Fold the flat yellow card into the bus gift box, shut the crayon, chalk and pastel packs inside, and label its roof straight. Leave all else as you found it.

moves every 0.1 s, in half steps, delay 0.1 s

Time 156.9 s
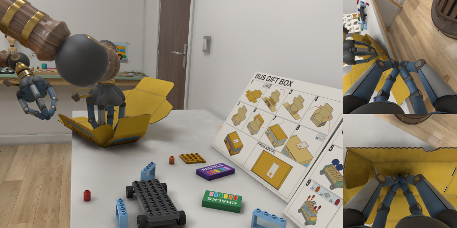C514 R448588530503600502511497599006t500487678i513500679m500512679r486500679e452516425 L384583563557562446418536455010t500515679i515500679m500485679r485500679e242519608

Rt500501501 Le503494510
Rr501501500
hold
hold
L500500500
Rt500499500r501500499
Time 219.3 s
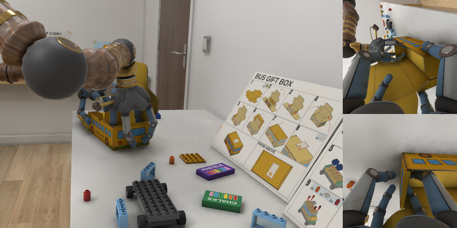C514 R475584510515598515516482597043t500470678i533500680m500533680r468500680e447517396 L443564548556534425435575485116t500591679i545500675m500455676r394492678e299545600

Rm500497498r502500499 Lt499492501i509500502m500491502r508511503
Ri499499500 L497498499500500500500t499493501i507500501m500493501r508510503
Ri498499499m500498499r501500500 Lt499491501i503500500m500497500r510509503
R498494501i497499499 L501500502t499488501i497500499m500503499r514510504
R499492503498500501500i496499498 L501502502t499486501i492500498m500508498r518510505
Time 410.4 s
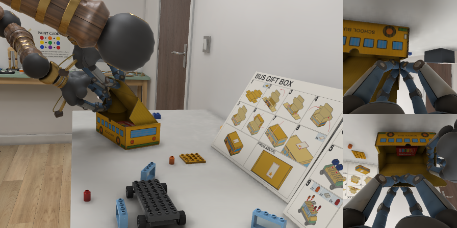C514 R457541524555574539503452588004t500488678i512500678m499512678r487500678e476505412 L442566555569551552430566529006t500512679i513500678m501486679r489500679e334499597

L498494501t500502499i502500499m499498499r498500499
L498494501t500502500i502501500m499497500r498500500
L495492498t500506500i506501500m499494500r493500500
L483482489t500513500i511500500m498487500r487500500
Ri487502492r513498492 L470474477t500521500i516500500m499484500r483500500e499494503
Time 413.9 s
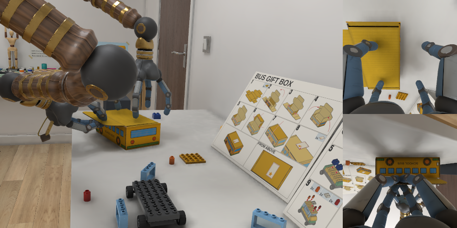C514 R445572515574543552484436575005t500487679i513499678m498512678r487501678e468519411 L477568547499600500517500598159t500590679i589500679m500411679r411500679e388451574

L496508502
hold
Rt499512493i486506491m508487493r514492492 Li500500501m499500501
hold
Rt499511493i487504492m504489494r512496493 Li500501501
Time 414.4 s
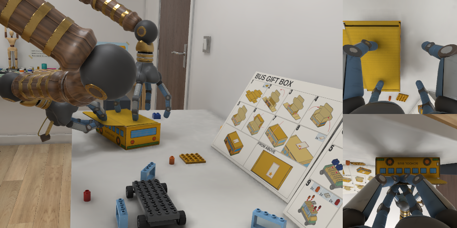C514 R445572515574543552484436575005t500487679i513499679m498512678r487501678e468519411 L477570547498600499518501598159t500590679i590500678m501410678r411500679e388453574

R497502499t500505497i494503497m503495498r506496497
Rt500499500i501500500m500501500r499500500
R494504497497502504500t500499500
R491508496496502505500t500499500i502500500m501502500r498500500
R490506494t500498499i502500499m501502499r498499499
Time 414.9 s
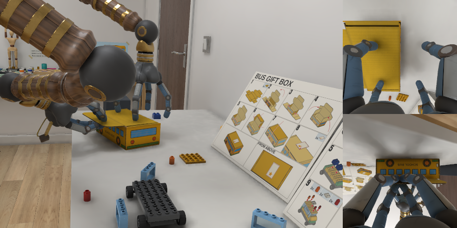C514 R444573515574544551486437576010t500485679i514499679m497515679r484502679e467520411 L477570547498600499518502598159t500590679i590500679m501411679r411500679e388453574

R490504494497500504500t500497499i504500499m502503499r497499499 Lm498500501
R490506494497500506500t500490499i509501500m503509499r491498499
R490510494495500507500t500490500i510501501m504511500r488497500
R493516495492500511500t500493500i508501501m504511499r489497500 Lm498499500
R497522499489500517500t500501500i501500500m504505500r494497500
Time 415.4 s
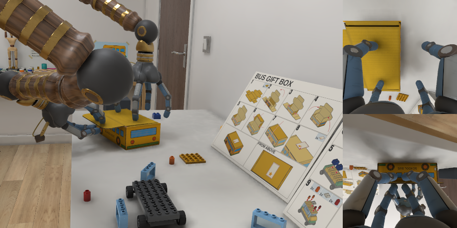C514 R442575513571550549489439578030t500475679i523500679m497525678r474501678e467522410 L477570547498600499518502598159t500590679i589500679m500411679r411500679e388453574

R504524503486500521500t500504499i495500498m503495499r504498499
R510526506484500522500t500506498i490500496m503488497r511498497e506494490
R516524510484500522500t500505497i491500496m503487496r513498496
R521520514486500521500t500504498i493500497m503487496
R524514515490500514500t500503499i495500498m502491497r506500498 Lm498499500
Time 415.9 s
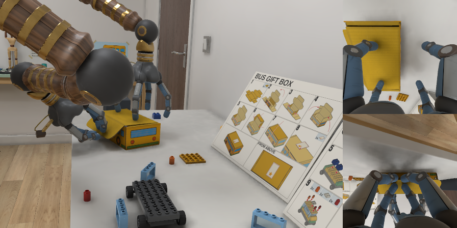C514 R443582514560568542500448585019t500481676i516500675m498520676r480500675e467521407 L477569547498600499518502598159t500590679i589500679m500411679r411500679e388453574

R525512514493500508500t500503499i496500498m501494498r505500498
R523512513t500503499i495500498m501497499r504500499
R521510509t500503498i494501496m500498499r503501499
R514508506498500501500t500502499i495501497r501501500 Lm500497500
R512506505i495502497
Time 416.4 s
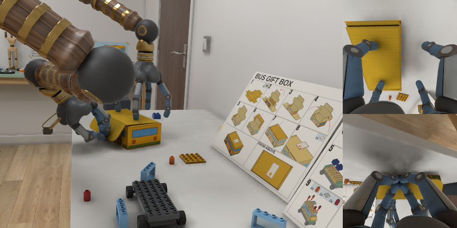C514 R447584517556573539502452587005t500485674i513498674m500510671r489499671e468520406 L477569547498600498518502598158t500590679i589501679m498412679r411500679e388453573

R502500499 Lm501497500
R491494491503502496500t500500499i496502498m499502502r498502502 Lm501496500
R481482485t500499500i497502498m500503502r497501502e503496501
R475466482t500500499i496501498m500500501r499501501 Lm501496500
R466450477496500505500t500498501i500501500m500502502r498501502
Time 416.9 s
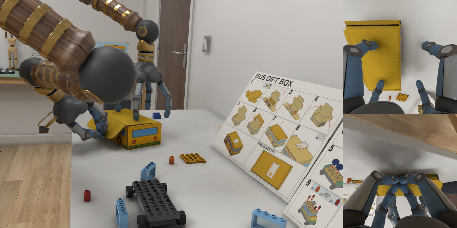C514 R444581514557572539502451587007t500485674i512499674m500512672r486499672e468520407 L477569547498600498517502598159t500590679i590500679m499411679r411500679e388453573

R456436471492500511500t500493503i508501503m500509504r492501504
R458430475486500521500t500487505i516501505m500516506r486500506 Lm501496500
R465430485481502528500t500488504i517501505m500516505r486500505e503494519 Li500500501
R477434494475502534500 L496502500
R487436505469500541500 L496494500503502496500i500499500
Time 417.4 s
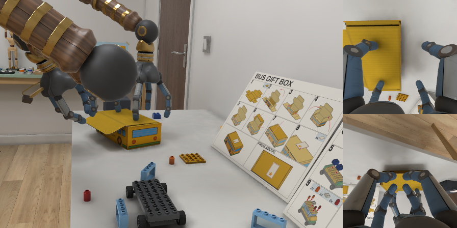C514 R433564508543585530510463592035t500472679i526500678m500527678r473500678e468519408 L477569547498600499517501598160t500590679i590501679m500409679r411500679e388453574

R492452506476500533500i502500500 L498484501m501500500
R495478503490500514500 L502476504m500502500
L507468505m500503500
L514464509m499503500e505488493
R500498500 L527474517e514498484
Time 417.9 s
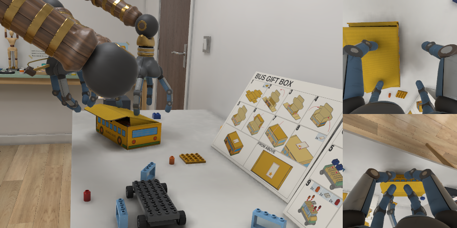C514 R431557509526595517515479596040t500471679i530500679m500530679r471500679e468519414 L479564548500600500518500598161t500590679i590500679m500409679r411500679e387450574

L542490528
L549508533
L548522531
L545530526
L541532522e539554453
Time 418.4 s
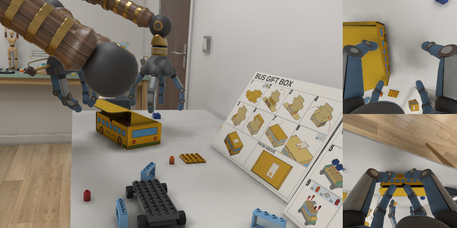C514 R431557509526595517515478596040t500471679i530500679m500530679r471500679e468518414 L491565556499600499518501598160t500590679i590500679m500410679r411500679e393456568

L528526515e529540460
L513512507
L504502503
hold
hold
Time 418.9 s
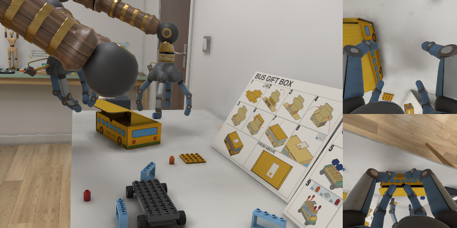C514 R431557509526595517515478596040t500471679i530500679m500530679r471500679e468518414 L497570559499600500518500598160t500590679i590500679m500410679r411500679e398463561

R500502500499500503500e505494497 L496502497
R509520504493498513500e519474493 L486518494501498497500
R520538508486496521500e528456492 L477532490500496500500
R522530511490498514500e526456498 L481522494500498500500
R520514512497500506500e517468502 L492506497
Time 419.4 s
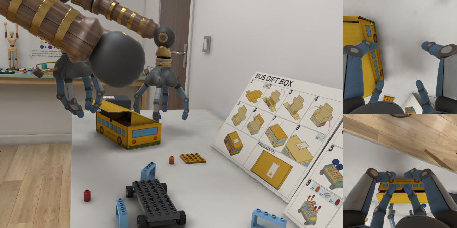C514 R434563510516598511516486598040t500471679i530500679m500530679r471500679e471513413 L494574558500600500517500599160t500590679i590500679m500410679r411500679e397464563

R514504510e509482500
R510500506
R511498508498500501500 Lm501499500
R514498509497500504500 Lm502498500
R517498511r498502500
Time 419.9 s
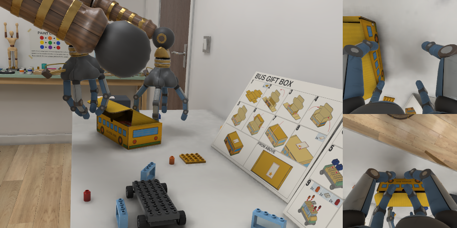C514 R437564513514599510516488598037t500471679i530500679m501528678r472499679e474508414 L494574558500600500517500599158t500590679i589501679m498412679r411500679e396464564

R520500512m497503501 Lm503497500
R521504514
R521506514503500496500m496504502r496503502 Li502498499
R522510516504500491500 Lm504496499
R518512513508500489500m496505502r495503502
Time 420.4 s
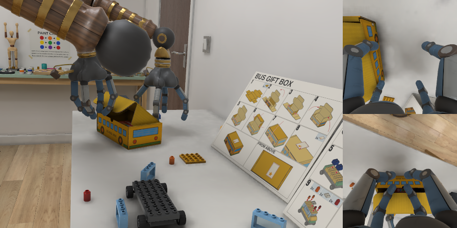C514 R442565516514598510515487598038t500471679i530500679m502528678r472499678e474508414 L494574558500600500516500599158t500590679i588501679m498412679r411500679e396464564

R512508510507500492500m496504501 Li503498500
R506502503m496504501r496503501 Lm504495499
Lm504495499
Rr497502501 Li503498500m504495499
Rm498503501 Lm504495499
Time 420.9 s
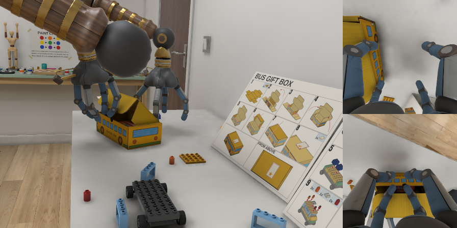C514 R445566518519597514514483598040t500471679i530500679m499530679r469501679e474508414 L494575558500600500516500599158t500590679i589500679m499412679r411500679e396464564

Rr498501501 Lm504495499
Lm504495499
R503502501501502497500m499502501
R513510507509502486500r499500500
R525520514517500476500 Lm503495499
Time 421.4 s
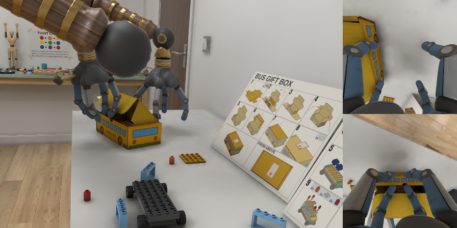C514 R446567518521597515515482597040t500471679i530500679m499530679r469501679e474508414 L494575558500600500516500599159t500590679i590500679m500411679r411500679e396464564

R528522515519500472500m499502500e501502488
R524520515520500474500 Li501499499m503495499
R519516515517500477500m498501500r499500500
R515516512513500482500
R512520510509500486500r499500501
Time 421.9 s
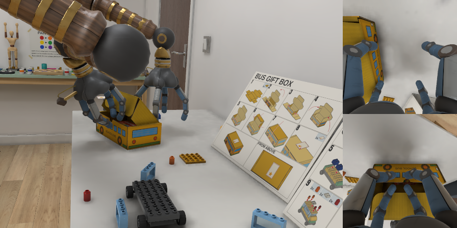C514 R453572523542585530508463593040t500471679i530500679m500530679r470500679e474510411 L494575558500600500516500599160t500590679i590499678m501410679r411500679e396464564

R506524503505500493500
R501524502
R500520500 Li501500500
R499514498
Lm502497500
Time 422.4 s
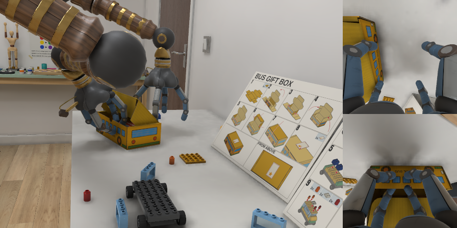C514 R455578524546582533506460591040t500471679i530500679m499531679r470500679e472513410 L494575558500600500516500599161t500590679i590499678m501409678r411500679e396464564

Rm500500501r500499500 Lm501497500
Li500500501m501498500
Rr500500499
Li500501501m501499500
Rm499500499 L496494497
L498470496
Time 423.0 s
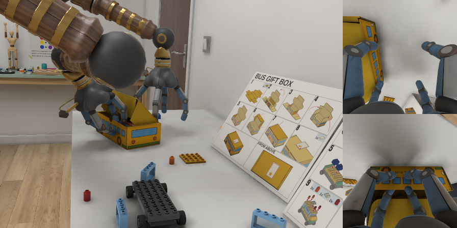C514 R455579524546582533506460591040t500471679i530500679m500530680r471499678e472513410 L494575558500600500516500599161t500590679i590500679m501409679r411500679e396464564

L495442494i500500499m501499499
Rr499501501e501498502 L476436485e487454518
Rm500501500 L458442475m499500500e477444525
Re502496504 L448446470m499501500
L450452474
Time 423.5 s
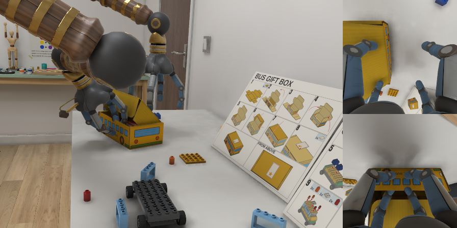C514 R455579524546582533506460591040t500471679i530500679m499530679r469500679e472513410 L488561554501600501517499599161t500590679i590500679m501409679r411500679e392453569

Rm501500500 L462480479m500501500
L473510483
L482518487
Rm499501501 L487516489m502498500
L488514490i501498500m503498500
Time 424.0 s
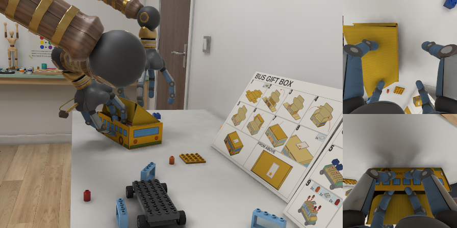C514 R455579524546582533506460591038t500471679i530500679m501529678r471499679e472513410 L480558549500600500517500599158t500590679i589501679m498412679r411500679e387446574

Rm498502501r499502500 L489512492m503497500
L489512492
R498496501 L489514492i502497500m504496500
R495490498505502493500 L490512494m504495500
R492480497510502486500m498503501r498502501 L491512496i502497501
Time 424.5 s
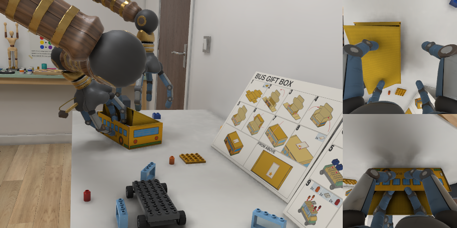C514 R454579524547582533506459591038t500471679i530500679m501528679r471499678e472513410 L478561548500600500517500599157t500590679i589501679m498413679r411500679e386447575

R489472492513502482500 Li502497501m504495500
R483468489512500480500m497504501r497502501 L494508497i502497501m504495500
R468466478509500486500 L494510497
R457466469503500496500r497503500e500500500 L493510495
R447466462496500505500r499501500e501498502 L495506498i502498499
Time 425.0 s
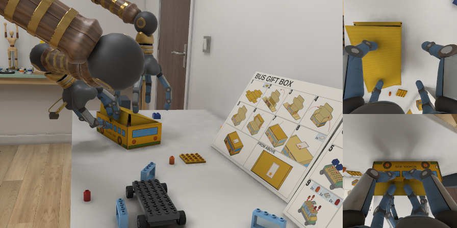C514 R449571520557571541500450587041t500471679i530500679m499531679r469501679e471514410 L477563547499600500517500599161t500590679i590499680m502409679r411500679e387448575

R445466463492500511500m501499500r501499500e498502505 L496504497m500498499
R465478476493502508500 L494504497i501500499m500499499
Rm502498499 L493504495
R497500499 L494502497m499500500
R497500499 L496502497i501500500
